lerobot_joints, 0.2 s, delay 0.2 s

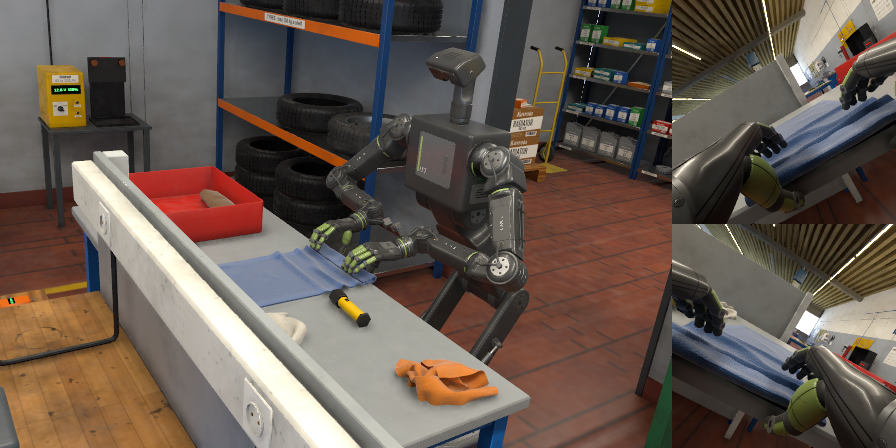R joints 26 41 -79 127 -40 -73 93, 412 -78 864, 59 18 -79, 80 -1 60, 74, tips 15 4 125, 21 91 126, 4 94 125, -12 91 121, -27 92 108. L joints 29 41 -82 127 -39 -75 94, 409 70 864, 58 -18 -79, -81 0 -59, 67, tips 15 -5 125, 21 -88 126, 4 -86 126, -12 -86 121, -28 -87 109. Torso joints 431. Base. Camera 1439 1481 1670, -52 -78 -36, -84 53 8
{"right_j1.pos": 26.2, "right_j2.pos": 41.4, "right_j3.pos": -78.7, "right_j4.pos": 127.1, "right_j5.pos": -40.4, "right_j6.pos": -72.9, "right_j7.pos": 93.1, "right_grip.pos": 77, "right_thumb_x.pos": 15.2, "right_thumb_y.pos": 4.3, "right_thumb_z.pos": 125.0, "right_index_x.pos": 20.7, "right_index_y.pos": 91.4, "right_index_z.pos": 125.9, "right_middle_x.pos": 4.1, "right_middle_y.pos": 94.3, "right_middle_z.pos": 125.3, "right_ring_x.pos": -12.2, "right_ring_y.pos": 90.7, "right_ring_z.pos": 121.5, "right_little_x.pos": -27.2, "right_little_y.pos": 91.6, "right_little_z.pos": 108.2, "left_j1.pos": 29.2, "left_j2.pos": 40.7, "left_j3.pos": -82.1, "left_j4.pos": 127.4, "left_j5.pos": -39.1, "left_j6.pos": -74.8, "left_j7.pos": 93.8, "left_grip.pos": 70, "left_thumb_x.pos": 14.8, "left_thumb_y.pos": -4.6, "left_thumb_z.pos": 124.9, "left_index_x.pos": 21.1, "left_index_y.pos": -87.8, "left_index_z.pos": 125.6, "left_middle_x.pos": 4.3, "left_middle_y.pos": -86.2, "left_middle_z.pos": 125.7, "left_ring_x.pos": -12.3, "left_ring_y.pos": -85.8, "left_ring_z.pos": 121.3, "left_little_x.pos": -27.8, "left_little_y.pos": -87.3, "left_little_z.pos": 109.2, "t1.pos": 430.8, "forward.pos": 0.0, "left.pos": 0.0, "turn_left.pos": 0.0}

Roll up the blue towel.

{"right_j1.pos": 25.0, "right_j2.pos": 41.6, "right_j3.pos": -79.4, "right_j4.pos": 127.5, "right_j5.pos": -44.1, "right_j6.pos": -73.3, "right_j7.pos": 93.9, "right_grip.pos": 65, "right_thumb_x.pos": 15.2, "right_thumb_y.pos": 12.0, "right_thumb_z.pos": 124.9, "right_index_x.pos": 20.7, "right_index_y.pos": 85.7, "right_index_z.pos": 125.9, "right_middle_x.pos": 4.1, "right_middle_y.pos": 89.7, "right_middle_z.pos": 125.3, "right_ring_x.pos": -12.2, "right_ring_y.pos": 86.1, "right_ring_z.pos": 121.5, "right_little_x.pos": -27.3, "right_little_y.pos": 88.3, "right_little_z.pos": 109.5, "left_j1.pos": 28.2, "left_j2.pos": 40.5, "left_j3.pos": -83.0, "left_j4.pos": 127.5, "left_j5.pos": -43.0, "left_j6.pos": -75.8, "left_j7.pos": 94.8, "left_grip.pos": 52, "left_thumb_x.pos": 14.8, "left_thumb_y.pos": -15.5, "left_thumb_z.pos": 124.9, "left_index_x.pos": 21.1, "left_index_y.pos": -80.3, "left_index_z.pos": 125.6, "left_middle_x.pos": 4.4, "left_middle_y.pos": -78.2, "left_middle_z.pos": 125.7, "left_ring_x.pos": -12.3, "left_ring_y.pos": -79.7, "left_ring_z.pos": 121.3, "left_little_x.pos": -27.8, "left_little_y.pos": -81.2, "left_little_z.pos": 109.3, "t1.pos": 431.1, "forward.pos": 0.1, "left.pos": 0.0, "turn_left.pos": 0.0}
